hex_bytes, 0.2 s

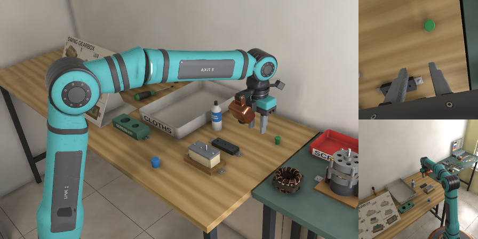R 198 678 1029, -1 100 0, 63 0 -78, 38. Camera 762, -5 52 85, 100 9 0

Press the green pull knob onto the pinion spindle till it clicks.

9BB8F783F8007F8837A6E
